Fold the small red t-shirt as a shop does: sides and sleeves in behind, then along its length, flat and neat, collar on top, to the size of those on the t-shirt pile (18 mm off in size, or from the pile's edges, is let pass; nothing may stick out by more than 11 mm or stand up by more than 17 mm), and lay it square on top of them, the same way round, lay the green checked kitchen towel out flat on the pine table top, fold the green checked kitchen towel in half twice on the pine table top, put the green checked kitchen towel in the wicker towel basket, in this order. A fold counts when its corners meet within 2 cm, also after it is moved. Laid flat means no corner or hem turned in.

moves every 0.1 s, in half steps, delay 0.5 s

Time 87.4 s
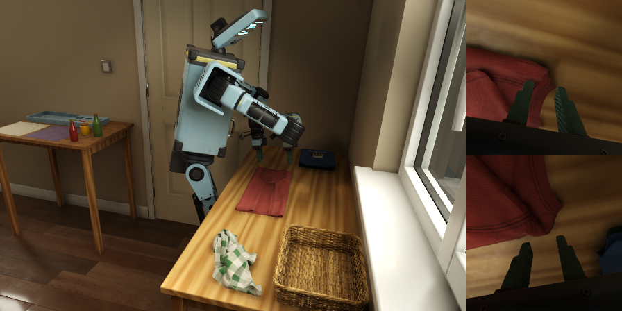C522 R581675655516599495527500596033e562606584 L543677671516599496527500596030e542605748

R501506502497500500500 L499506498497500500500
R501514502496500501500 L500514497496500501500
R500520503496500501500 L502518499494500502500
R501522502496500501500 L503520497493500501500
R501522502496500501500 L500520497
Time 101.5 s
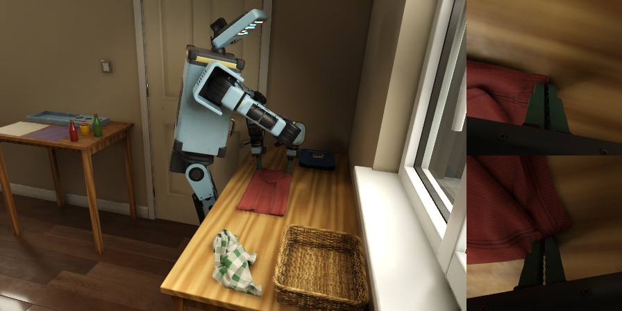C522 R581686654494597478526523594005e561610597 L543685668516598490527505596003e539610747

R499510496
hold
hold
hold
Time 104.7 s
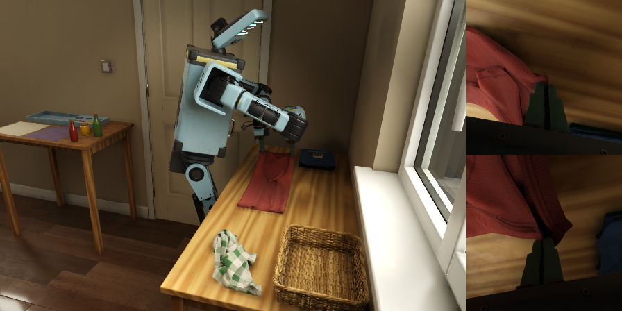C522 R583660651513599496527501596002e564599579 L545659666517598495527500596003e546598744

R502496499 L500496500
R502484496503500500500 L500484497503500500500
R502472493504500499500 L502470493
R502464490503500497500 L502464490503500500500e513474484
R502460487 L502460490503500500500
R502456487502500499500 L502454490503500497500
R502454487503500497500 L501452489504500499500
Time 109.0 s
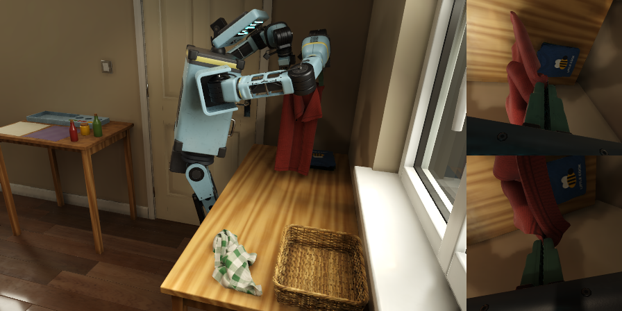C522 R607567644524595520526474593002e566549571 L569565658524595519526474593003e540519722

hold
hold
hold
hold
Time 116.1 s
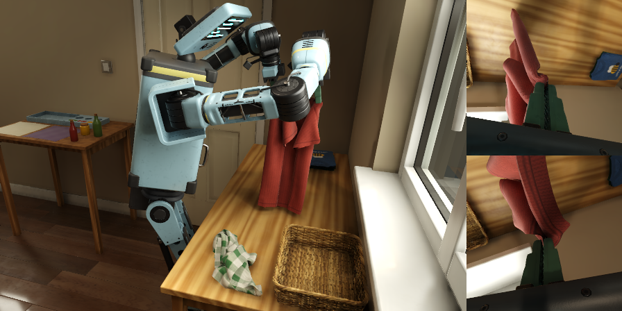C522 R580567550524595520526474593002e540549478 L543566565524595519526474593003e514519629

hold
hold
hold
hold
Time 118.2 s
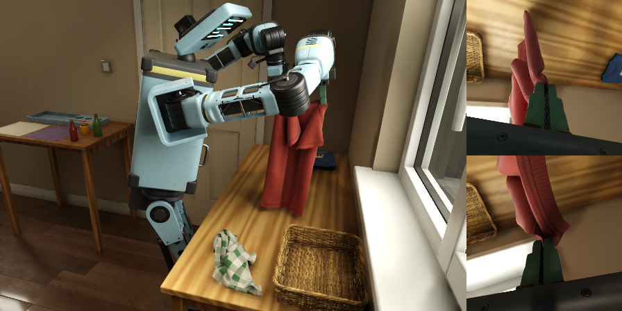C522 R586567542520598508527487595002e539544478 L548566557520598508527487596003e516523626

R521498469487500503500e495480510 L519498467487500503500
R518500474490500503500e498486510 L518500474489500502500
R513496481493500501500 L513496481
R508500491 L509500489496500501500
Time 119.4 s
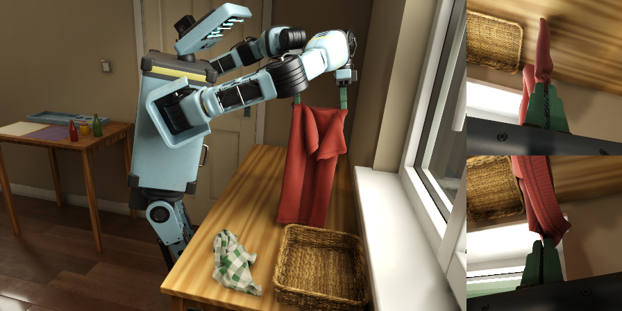C522 R597569531515598488527508596002e538536485 L559568545515598488527508596003e520531620

R511534543 L511532541504500499500
R511538543504500499500 L512536542504500499500
R512540545506500498500e508516528 L514540546506500500500
R512542545506500498500e506516529 L512542548506500500500
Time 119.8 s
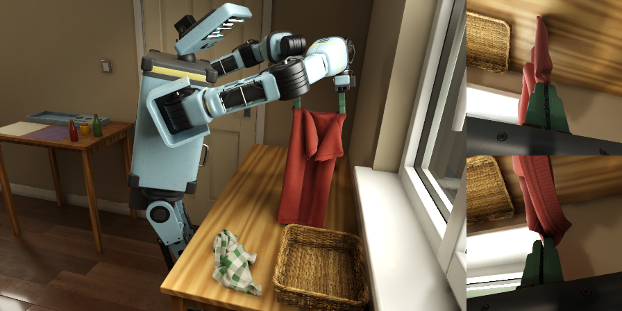C522 R599576539515598490527505596002e541540491 L562574553516598491527505596003e522534628

R512542548506500498500e509520532 L514542546506500498500
R512546548507500499500e510532533 L512546548506500498500
R512548548507500499500e510536533 L512546548507500499500
R515542548507500496500 L515542548506500498500
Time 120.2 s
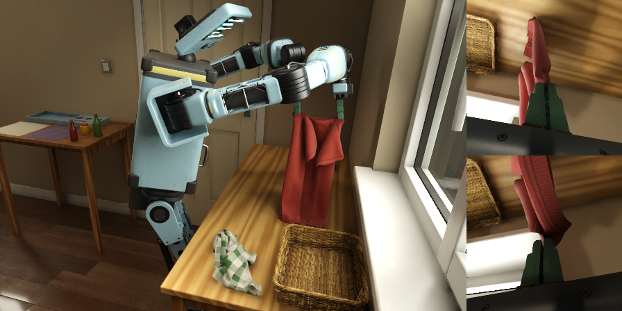C522 R602584549516599494527501596002e543544497 L564582563517598494527501596003e523537636

R512548548506500498500 L514548546507500499500
R512546548506500498500 L514546546507500499500
R512544548509500498500 L512544548506500498500
R512544545509500498500 L511546546507500496500
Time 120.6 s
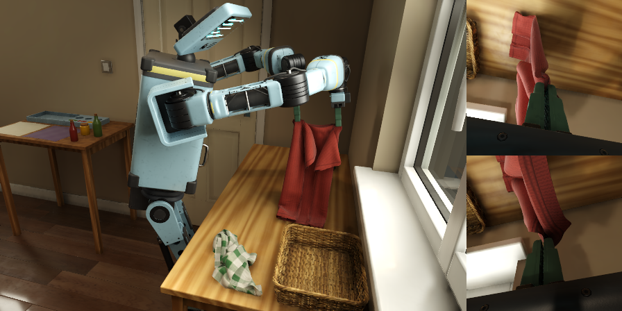C522 R605594559517599499527497596002e545550505 L567592574518598499527497596003e523540644

R511542543507500496500 L512542542507500496500
R511542543506500498500 L511540541507500499500e497512518
R511540541507500499500 L511538541507500499500e499510517
R510536539509500498500 L511538538506500498500e497512515
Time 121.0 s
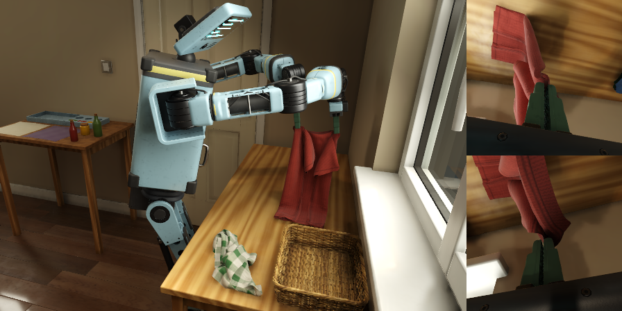C522 R608604570519598503527492596002e546556513 L570602584519598504527491596003e523545650

R509534535506500498500 L509536535506500498500
R509528532506500498500 L509528532506500498500
R506532529506500498500 L506530529507500499500
R507524523506500498500 L508522525
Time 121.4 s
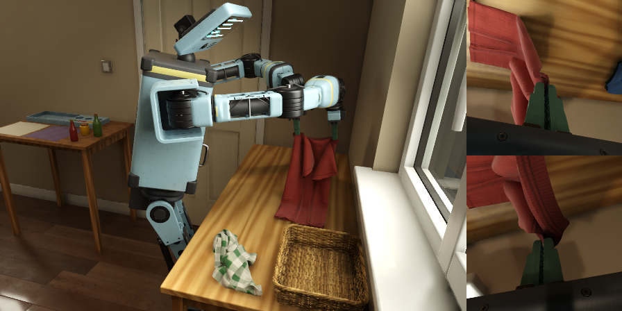C522 R611613580520598508527486595002e545562522 L573612594520598509527486595003e523548655

R505510515 L505512515
L501504504502500499500
hold
hold
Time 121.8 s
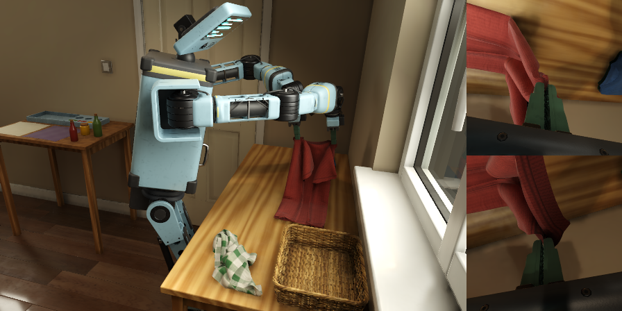C522 R613621587521597513527481595002e543567529 L575619601522597513526481595003e523552657

hold
hold
R501500502
R503498503 L501498502
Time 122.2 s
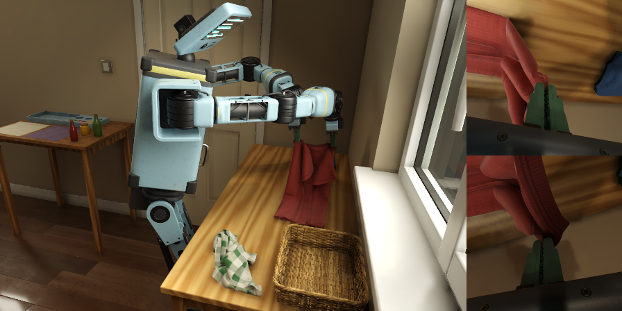C522 R613623590522596515526479594002e543568531 L576622604523596515526479594003e523552658

R500498503
hold
hold
hold
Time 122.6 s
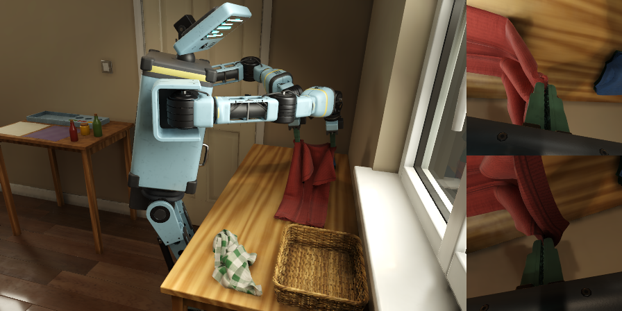C522 R613623589522596515527479594002e543568532 L576622604523596515526479594003e523552658

hold
hold
hold
hold
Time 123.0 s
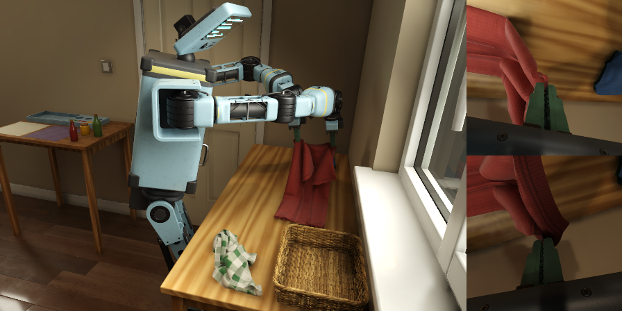C522 R613623590522596515527479594002e543568532 L576621604523596515526479594003e523552658

R500500497 L499500498 B500501500
R499500496 L499500496 B501502500
R498500494 L498500494 B502503500
R499500493 L498500491 B502504500
R499500490 L498500489 B502505500
R497500487 L497500487 B502506500
R495500485 L495500485 B503507500
R497500484 L495500485 B503508500
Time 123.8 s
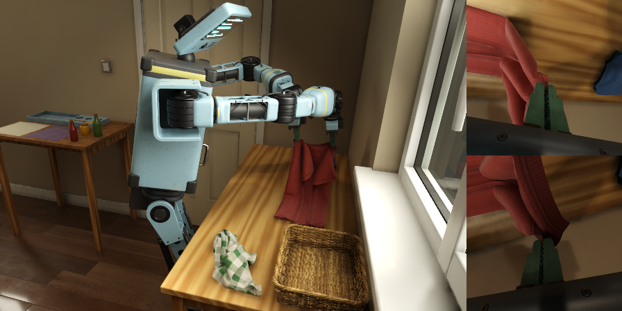C522 R614623590523596515527479594002e543568531 L576621604523596515526479594003e523552659

R497500481 L496500483 B504508500
R496500480e508492467 L494500481 B504509500
R495500478 L495500478 B505510500
R493500477 L493500477 B505511500
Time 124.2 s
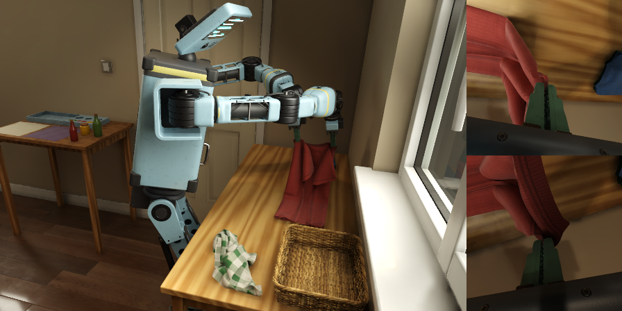C522 R613623590523596515527479594002e545568529 L576621604523596515526479594003e524552659

R495496475 L495498475e505492478 B505512500
R493500474 L493500474 B505512500
R492502472 L492500472 B506513500
R492500470 L492500472 B506513500
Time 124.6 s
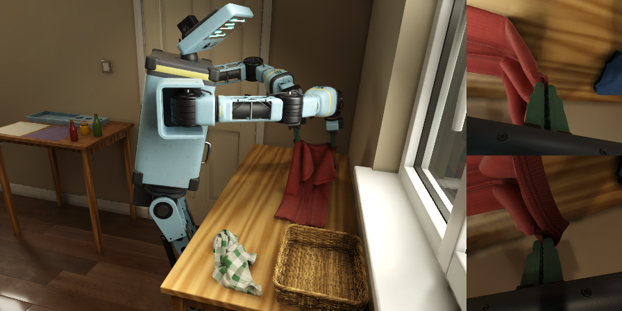C522 R614623589522596515527479594002e548567526 L576622604522596515526479594003e527553661

R492500470 L494500471 B506514500
R492500470 L492500470 B506514501
R492500470 L490500467 B506515501
R491500468 L491500468 B507515500
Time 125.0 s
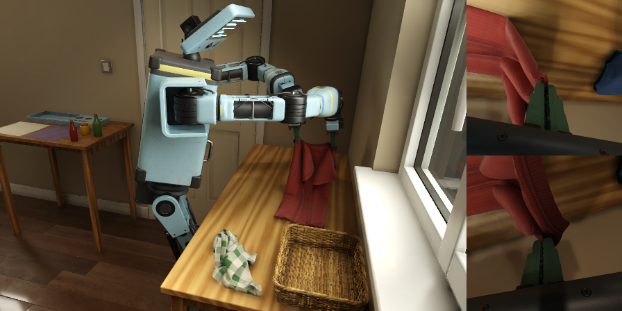C522 R614623589523596515526479594002e551567524 L576621603523596515526479594003e529552662

R493500467 L491500468 B507515500
R493500467 L491500468 B507515500
R493500467e494492466 L490500467 B507515500
R493500467 L491500468 B507515500
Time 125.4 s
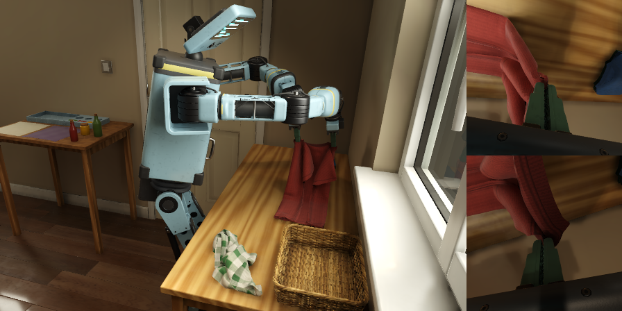C522 R614623590522596515526479594002e553567523 L576621604522596515526479594003e532552663

R493498467 L493500467 B506515500
R491504468 L491502468 B506515500
R491500468 L492498470e499496472 B507515500
R491498468 L492498470e499494472 B507515500
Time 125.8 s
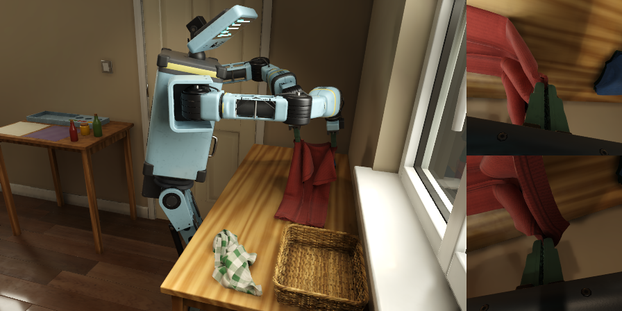C522 R614623589522596515526479594002e554566522 L576622603522596515526479594003e535553664

R494500468 L492500470 B506515500
R492502470 L492502470 B506514500
R492498472 L492498470 B506513500
R494500471 L492500472 B506513500
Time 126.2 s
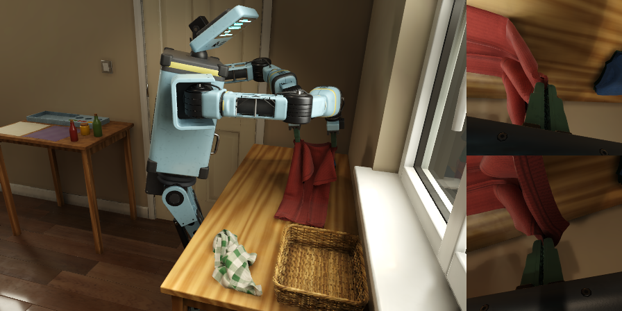C522 R614623589522596515526479594002e554566521 L576621603522596515526479594003e537553665

R493502474 L493500474 B505512500
R493500477 L493500477 B505511500
R493498477 L492500475 B505511501
R496500477 L493500477 B504510500
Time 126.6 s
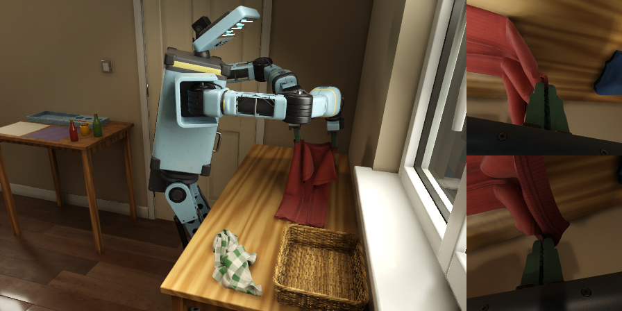C522 R614623589522596515526479594002e554566521 L576621603522596515526479594003e539553666

R496500480 L494500481 B504509500
R494500481 L496500483 B504509500
R496500483 L496500483 B503508500
R497500487 L495500485 B503507500
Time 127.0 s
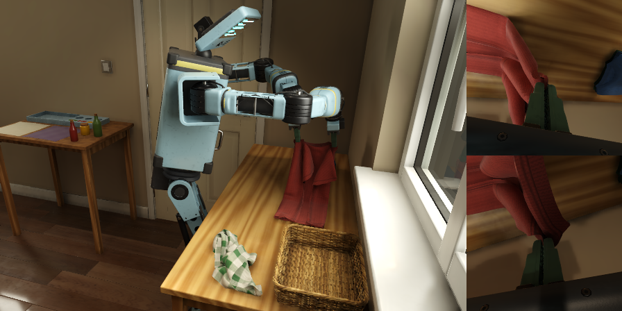C522 R614623589522596515526479594002e554566522 L576621603522596515526479594003e540554666

R497498487 L497500487 B503506500
R498500489e495492491 L498500489 B502505500
R499502493 L499500493 B502504500
R498498494 L498498494
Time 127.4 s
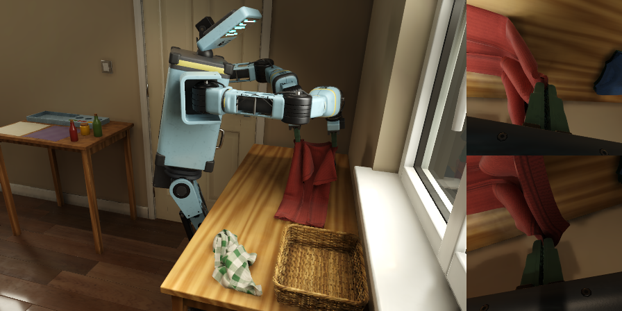C522 R614623589522596515526479594002e553566522 L576622603522596515526479594003e540555667

R499500496 B501501500
L500500497
hold
hold
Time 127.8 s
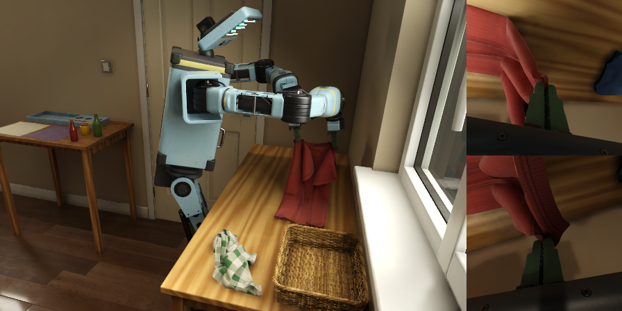C522 R614623589522596515526479594002e553565523 L576621603522596515526479594003e541555667

hold
hold
hold
R502510509 L502510509
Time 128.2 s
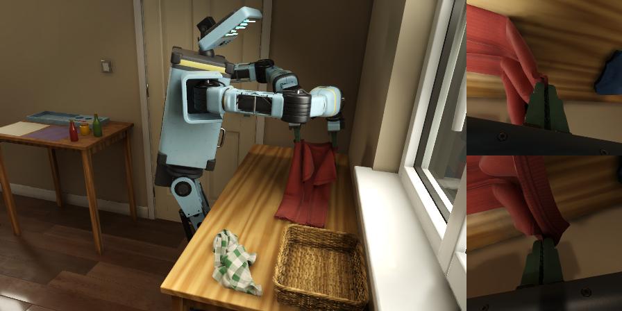C522 R614623589522596515526479594002e553565523 L576621603522596515526479594003e541555667

R504520520498500501500 L504520520498500501500
R506528529 L506528529
R507530533497500500500 L507530533497500500500
R509534535 L509534535497500500500
R509536538 L509536538
R508538540497500500500 L510538539498500501500
R511538543 L510540542
